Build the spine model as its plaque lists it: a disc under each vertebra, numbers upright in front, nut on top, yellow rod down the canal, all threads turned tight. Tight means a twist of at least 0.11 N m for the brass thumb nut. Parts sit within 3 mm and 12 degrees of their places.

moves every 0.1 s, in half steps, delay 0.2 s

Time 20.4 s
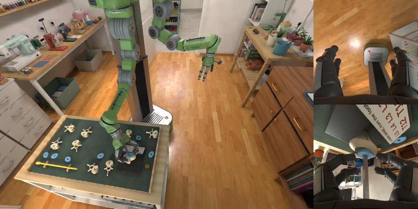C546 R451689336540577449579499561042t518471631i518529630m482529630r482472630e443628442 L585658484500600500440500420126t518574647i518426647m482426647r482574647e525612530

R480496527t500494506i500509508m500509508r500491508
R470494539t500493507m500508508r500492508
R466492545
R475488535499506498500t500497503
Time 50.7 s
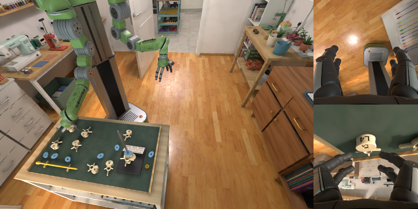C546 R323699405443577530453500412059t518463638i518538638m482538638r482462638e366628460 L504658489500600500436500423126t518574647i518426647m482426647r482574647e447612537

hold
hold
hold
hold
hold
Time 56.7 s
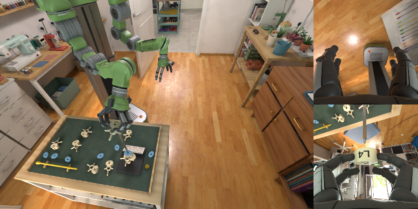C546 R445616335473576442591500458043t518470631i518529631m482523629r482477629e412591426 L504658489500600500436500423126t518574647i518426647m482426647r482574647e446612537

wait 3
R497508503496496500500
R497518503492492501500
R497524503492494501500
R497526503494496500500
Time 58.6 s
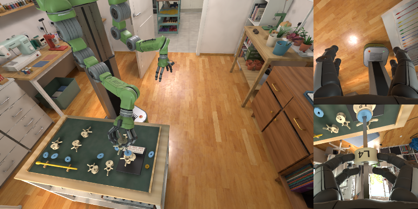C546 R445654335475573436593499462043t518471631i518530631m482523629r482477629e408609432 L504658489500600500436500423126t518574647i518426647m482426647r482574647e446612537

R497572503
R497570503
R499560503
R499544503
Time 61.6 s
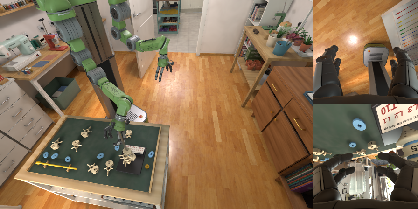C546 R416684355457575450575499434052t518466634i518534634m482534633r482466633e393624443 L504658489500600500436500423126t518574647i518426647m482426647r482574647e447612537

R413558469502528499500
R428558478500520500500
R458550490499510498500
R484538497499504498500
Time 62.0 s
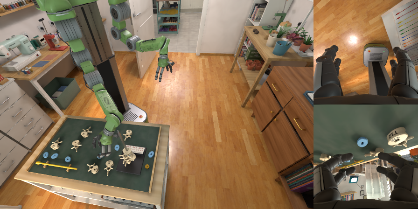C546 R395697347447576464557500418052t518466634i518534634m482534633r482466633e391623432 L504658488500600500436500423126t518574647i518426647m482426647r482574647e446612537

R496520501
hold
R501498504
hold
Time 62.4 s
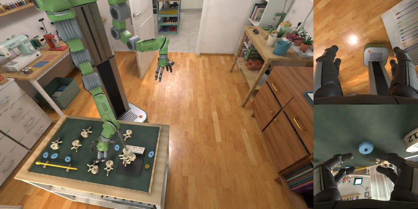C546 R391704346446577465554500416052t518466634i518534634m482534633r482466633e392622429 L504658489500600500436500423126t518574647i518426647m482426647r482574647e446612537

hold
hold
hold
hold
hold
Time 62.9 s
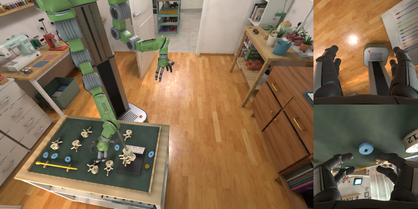C546 R392704346446577465554500416052t518466634i518534634m482534633r482466633e392623429 L504658489500600500436500423126t518574647i518426647m482426647r482574647e446612537

R500498500
hold
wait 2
R501510502t500506497i500494497m500495497r500505497
R501520502t500512497i500489497m500489497r500511497
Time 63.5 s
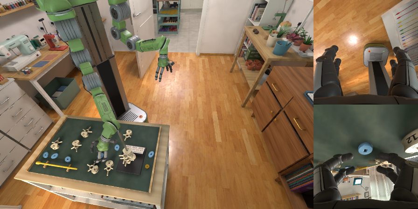C546 R392704346446577465554500416052t518466634i518534634m482534633r482466633e392622429 L504658489500600500436500423126t518574647i518426647m482426647r482574647e446612537

R501518502t500512497i500488497m500488498r500511498
R501512502i500491499m500489499r500510499
Rt500507500m500495500r500505500
Rt500504500i500495500m500495500r500505500
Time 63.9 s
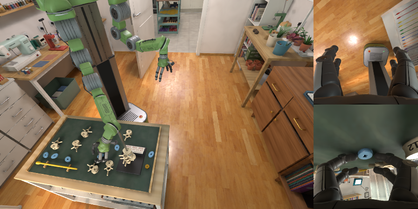C546 R392707345446576465554499416030t518478630i518524630m482521631r482478630e394621426 L504658489500600500436500423126t518574647i518426647m482426647r482574647e446612537

Rt500499499i500497499m500499499r500501499
Rt500500498i500494498m500497498r500503498
hold
Rt500503499i500493498m500496499r500503499
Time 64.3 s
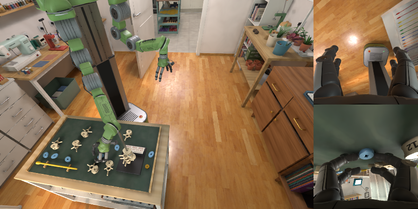C546 R392708346446577465554499416029t518478630i518524630m482519630r482481630e394621426 L504658489500600500436500423126t518574647i518426647m482426647r482574647e446612537

Ri500494499
Rr500502500
R496500506t500503500i500494499r500502500
R498486505
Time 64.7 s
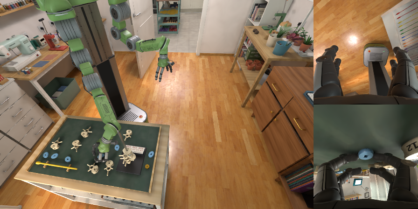C546 R392708346446577465554499416028t518479630i518523630m482515629r482484629e394621426 L504658489500600500436500423126t518574647i518426647m482426647r482574647e446612537

R500466504501496502500
R509444496500482500500i500496499m500501501r500499501
R520430490500468500500
R528416485500454500500
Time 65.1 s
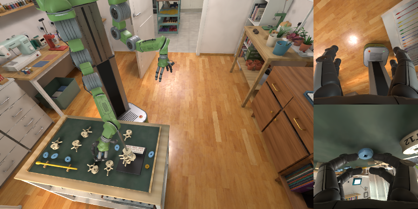C546 R393701345448577462559500419027t518478631i518522630m482515629r482485629e391623432 L504658488500600500436500423126t518574647i518426647m482426647r482574647e446612537

R533410481501444502500
R536408478498440501500t500504498i500495498m500499499r500501499
R538408477498440501500
R539410479500438500500
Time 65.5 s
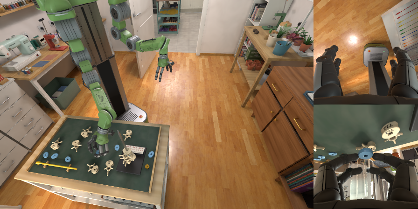C546 R401682341467577445586500448027t518478631i518522631m482515629r482484629e385625442 L504658489500600500436500423126t518574647i518426647m482426647r482574647e446612537

R537410479500438500500
R535410480500438500500
R536410482500438500500
R537410484500438500500
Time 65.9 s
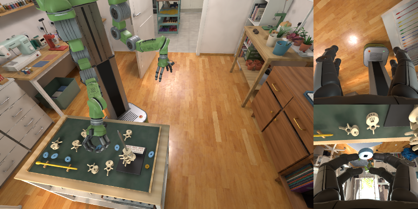C546 R411663336495577436600500492027t518479631i518522631m482515629r482485629e381623445 L504658489500600500436500423126t518574647i518426647m482426647r482574647e447612537

R537412486500438500500
R538412488500438500500
R539410490500438500500
R540414491500438500500
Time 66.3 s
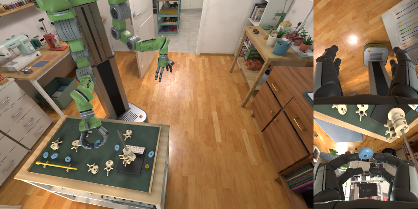C546 R421641332528577442590500544027t518479631i518522631m482515629r482485629e380616439 L504658489500600500436500423126t518574647i518426647m482426647r482574647e447612537

R541416495500438500500
R543420501502436499500
R546428504501436497500
R553438510499436498500
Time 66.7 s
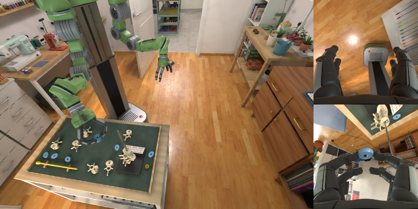C546 R430625331548577458565500576027t518479631i518522631m482515629r482485629e380605427 L504658489500600500436500423126t518574647i518426647m482426647r482574647e447612537

R558454518500436500500
R568476528500438500500
R570496533502446499500
R557506532502460499500t500503499i500496499m500501501r500499501
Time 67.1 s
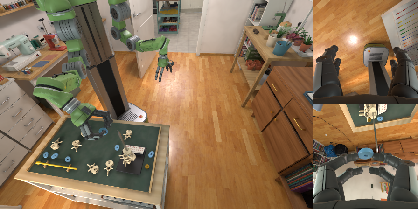C546 R443616335562577486522500598027t518479631i518522631m482515629r482485629e384592415 L504658488500600500436500423126t518574647i518426647m482426647r482574647e446612537

R539508524500474500500
R518504514499488498500
hold
R497498503500500500500
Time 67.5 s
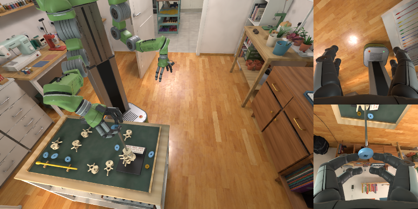C546 R453618340564577500500500600027t518479631i518522631m482515629r482484629e388588411 L504658488500600500436500423126t518574647i518426647m482426647r482574647e446612537

hold
Re501512497
hold
hold
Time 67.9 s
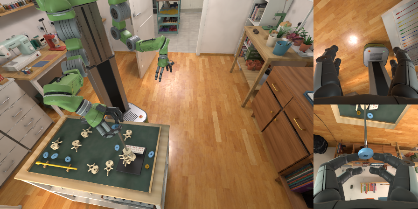C546 R453618340564577500500500600027t518479631i518522631m482515629r482484629e388589411 L504658489500600500436500423126t518574647i518426647m482426647r482574647e446612537

R500498504
hold
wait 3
R500510504500498500500
R500522504
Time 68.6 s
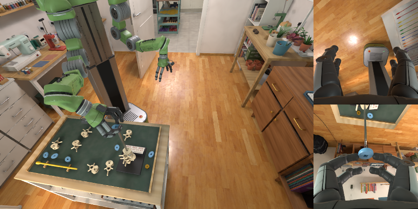C546 R453618340564577500500500600027t518479631i518522631m482515629r482484629e388589411 L504658489500600500436500423126t518574647i518426647m482426647r482574647e446612537

R499528503499498498500
R499528503
R498530505
R500532504
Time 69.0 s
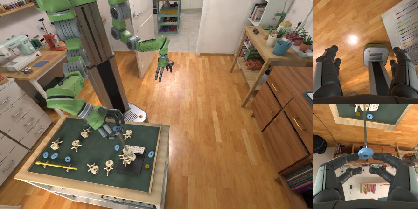C546 R453624340565576501498500600027t518479631i518522631m482515629r482484629e388592411 L504658488500600500436500423126t518574647i518426647m482426647r482574647e446612537

R499540503
R500550504
R500562504
R499568503498500501500
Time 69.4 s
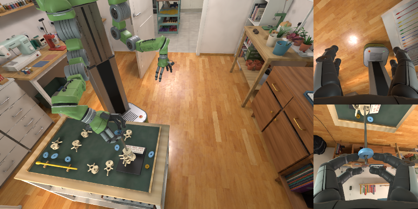C546 R453632340565576501498500600027t518479631i518522631m482515629r482484629e388597412 L504658489500600500436500423126t518574647i518426647m482426647r482574647e446612537

R499570503
R500570504
R500570504
R499572503
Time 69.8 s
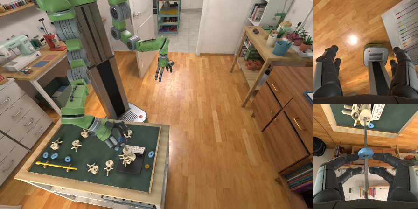C546 R453649340565576501498500600027t518479631i518522631m482515629r482484629e387603413 L504658488500600500436500423126t518574647i518426647m482426647r482574647e446612537

R499572503
R499568503
R499556503
R500542504t500503498i500495498m500500499
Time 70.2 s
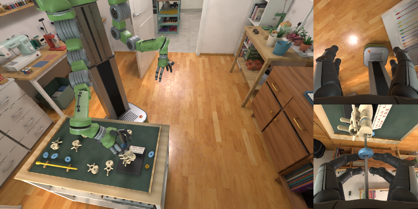C546 R453664340565576502498500600027t518479631i518522631m482515629r482484629e388607412 L504658489500600500436500423126t518574647i518426647m482426647r482574647e446612537

R500520504
R500504504i500496498
Rm500501501
Rt500502499
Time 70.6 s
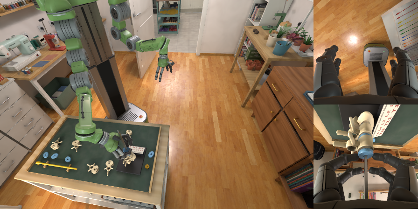C546 R453671340565576501498500600027t518479631i518522631m482515629r482484629e388608412 L504658488500600500436500423126t518574647i518426647m482426647r482574647e446612537

hold
hold
hold
hold
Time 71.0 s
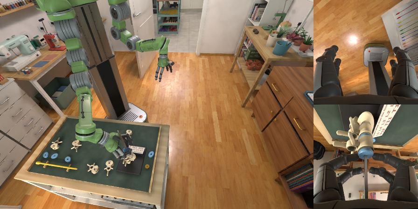C546 R453671340565576501498500600027t518478631i518522631m482516630r482484629e388608412 L504658489500600500436500423126t518574647i518426647m482426647r482574647e446612537

hold
Rt500501500i500498500
R500500504t500501500i500499500
Rt500499500i500501500m500501500r500499500
Rt500498500i500502500m500502500r500498500
Rt500497499i500503499m500503500r500497500
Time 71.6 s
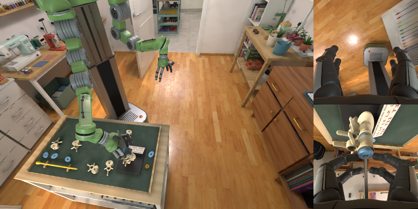C546 R453672340565576501498500600028t518478631i518522631m482516630r482484629e388608412 L504658489500600500436500423126t518574647i518426647m482426647r482574647e446612537

Rt500497500i500503500m500504500r500496500
Rt500496500i500504500m500508501r500492501
R494496502t500501500i500501500m500505501r500495501
R477494502t500496501i500505500m500509501r500491501
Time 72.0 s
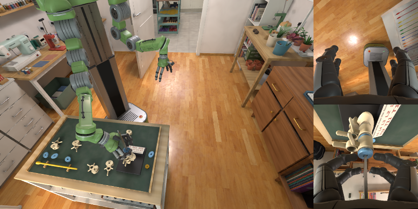C546 R453672340565576501498500600034t518474631i518525631m482519630r482481630e388608412 L504658489500600500436500423126t518574647i518426647m482426647r482574647e446612537

R456494504t500492503i500510505m500512504r500488504
R441494503t500490506i500510507m500513507r500487507
R432492502500502500500m500509506
R424492503500514500500
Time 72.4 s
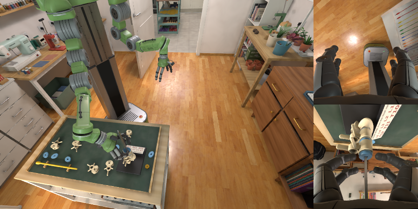C546 R446671340565576501498500600047t518469633i518532633m482530633r482470632e384611414 L504658488500600500436500423126t518574647i518426647m482426647r482574647e446612537

R420492505500530500500
R419492507500546500500
R422492508500558500500
R424494509500564500500t500499500
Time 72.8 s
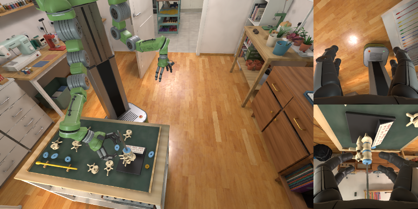C546 R429670340564577490515501599057t518464637i518537638m482537637r482463637e375619425 L504658488500600500436500423126t518574647i518426647m482426647r482574647e446612537

R430496507500564500500
R436498505500564500500
R438500504500564500500
R438500504500564500500
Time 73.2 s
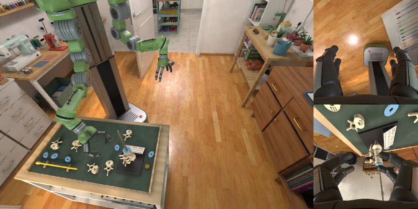C546 R413669341552577462559500581057t518463637i518537638m482537637r482463637e371627443 L504658489500600500436500423126t518574647i518426647m482426647r482574647e447612537

R438500504500566500500
R440502506500566500500
R440502506498566501500
R440504506499566503500
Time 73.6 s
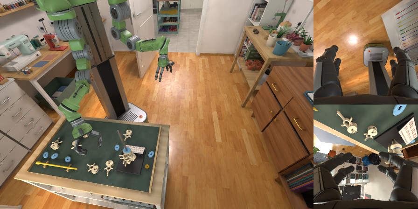C546 R398669341528577442590499543057t518463637i518537638m482537637r482463637e370629454 L504658489500600500436500423126t518574647i518426647m482426647r482574647e447612537

R442504505501566502500
R443506507501566502500
R443508507501564502500
R443508509500566500500
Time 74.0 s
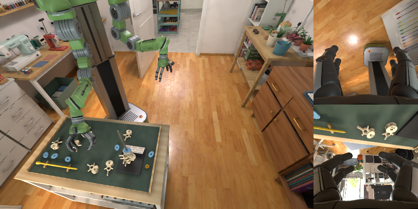C546 R384670342497577436600500495057t518463637i518537638m482537637r482463637e371629457 L504658489500600500436500423126t518574647i518426647m482426647r482574647e447612537

R446508510500566500500
R447508512501566502500
R449510513501566502500
R452510514500566500500
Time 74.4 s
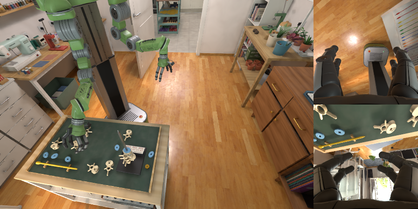C546 R371672344467577445586500448057t518463637i518537638m482537637r482463637e373628452 L504658489500600500436500423126t518574647i518426647m482426647r482574647e447612537

R453512516500566500500
R455514517500566500500
R458512518500566500500
R464514522500566500500
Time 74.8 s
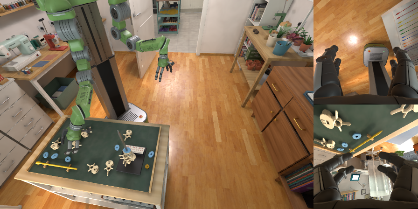C546 R360675347444577468550500414057t518463637i518537638m482537637r482463637e375625441 L504658489500600500436500423126t518574647i518426647m482426647r482574647e447612537

R467516525500566500500
R471516526500566500500
R475516529500566500500
R478516532500566500500
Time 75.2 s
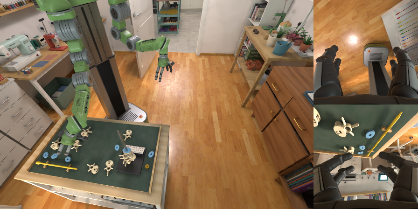C546 R351679353436576499503500400057t518463637i518537638m482537637r482463637e376618426 L504658489500600500436500423126t518574647i518426647m482426647r482574647e446612537

R484518536500566500500
R489518538497566499500
R492520541497566499500
R497520544500566500500
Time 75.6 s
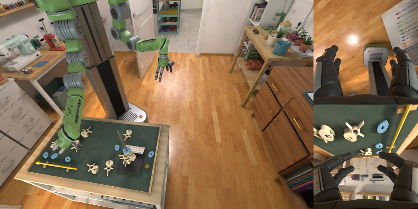C546 R347683360442576530454500411057t518463637i518537638m482537637r482463637e374609413 L504658488500600500436500423126t518574647i518426647m482426647r482574647e446612537

R503518546500566500500
R508518548499564498500
R511520551499564498500
R514520554498566501500
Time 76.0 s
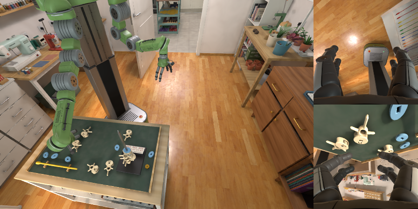C546 R348688370464576554417500444057t518463637i518537638m482537637r482463637e368600403 L504658488500600500436500423126t518574647i518426647m482426647r482574647e446612537

R518520558498566501500
R521520561499564498500
R523520560499564498500
R522518554500556500500
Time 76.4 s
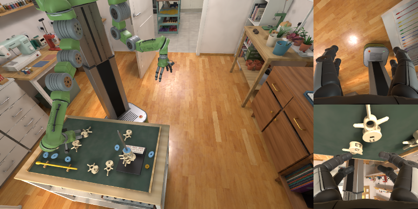C546 R352693382493577564400500490057t518463637i518537638m482537637r482463637e361605409 L504658488500600500436500423126t518574647i518426647m482426647r482574647e447612537

R522516545502546499500
R515518533502530499500
R507520519500516500500
R503512507
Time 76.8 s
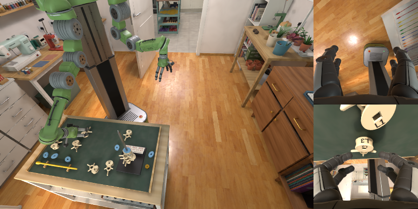C546 R358697392518577562404500529057t518463637i518537638m482537637r482463637e357610420 L504658489500600500436500423126t518574647i518426647m482426647r482574647e447612537

hold
R498498501500500500500
R499498503
hold
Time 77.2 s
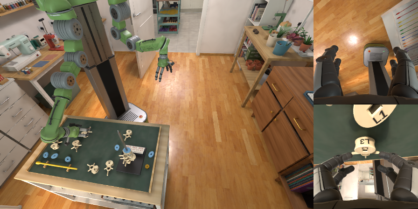C546 R359700393521577561406500533057t518463637i518537638m482537637r482463637e357611420 L504658488500600500436500423126t518574647i518426647m482426647r482574647e447612537

hold
hold
R503516501t500504495i500495493m500494493r500506493
R503532501t500511493i500489493m500489493r500511493
R501530502t500504499i500498500m500498500r500502500
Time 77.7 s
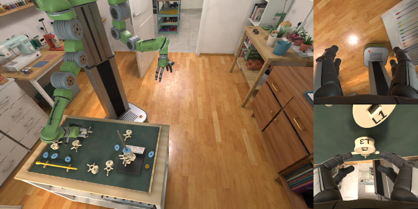C546 R358700393521577561406500533057t518463637i518537638m482537637r482463637e357612419 L504658489500600500436500423126t518574647i518426647m482426647r482574647e447612537

R501518502t500502500i500497501m500497501r500503501
R499508503t500501501i500496501m500497501r500503501
hold
Rt500502499
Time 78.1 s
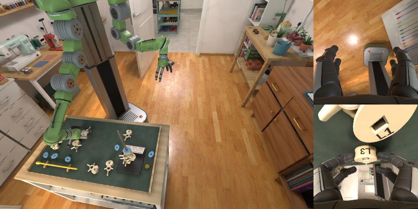C546 R359706393521576561406500533046t518469634i518531635m482531634r482469634e357614418 L504658488500600500436500423126t518574647i518426647m482426647r482574647e447612537

Rt500503498i500497498m500498498r500502498
R501498502t500506495i500494494m500496495r500504495
hold
Rt500505497i500494496
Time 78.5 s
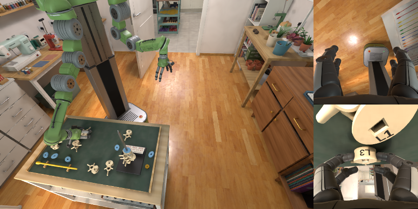C546 R359706393521576561406500533044t518470633i518529634m482526632r482474632e357614418 L504658489500600500436500423126t518574647i518426647m482426647r482574647e447612537

Rt500505499i500494498m500499500r500501500
R501490502t500503500i500495499m500501501r500499501e505524519 Le502498499
R501474502500498500500e508522527
R507468497500488500500e512504510
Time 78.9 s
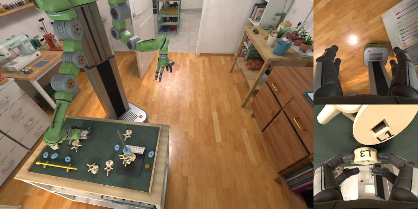C546 R359705393521577561406500533042t518471631i518530631m482523629r482477629e357616419 L504658488500600500436500423126t518574647i518426647m482426647r482574647e447612537

R518474485500476500500t500504499e522490485
R529482476500462500500
R538478466500448500500
R542474463500442500500
